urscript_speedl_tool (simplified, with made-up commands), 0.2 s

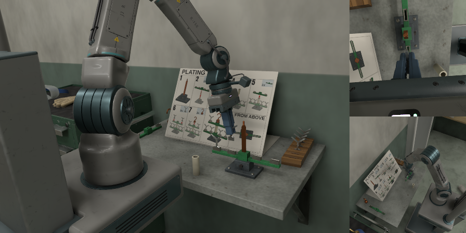R 145 348 866, 16 98 -14, -61 -1 -79, 4. Base. Camera 477, -3 32 95, 100 8 0

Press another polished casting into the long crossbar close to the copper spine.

speedl(in_tool([-0.004, 0.000, 0.017, -0.01, 0.00, 0.02]), a=5)
rq_move(255)
set_base([0.000, 0.000, 0.00])
